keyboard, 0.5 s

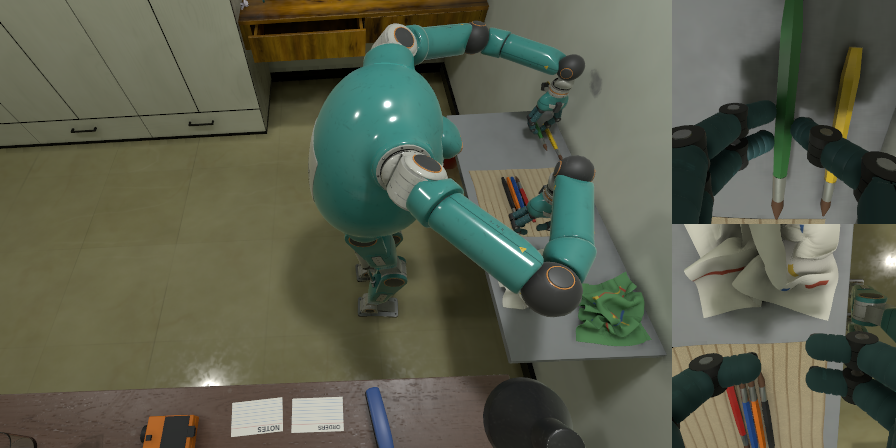R 471 879 516, -1 100 0, -100 -1 -1, 26, tips 0 -23 129, 12 21 131, -12 21 130. L 659 967 976, 1 100 -1, 100 -1 4, 9, tips 0 13 145, 12 -13 147, -12 -14 146. Base. Camera 1840, -4 85 53, 100 5 0

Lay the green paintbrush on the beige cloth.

L> a31 r18 s53 k1 x9
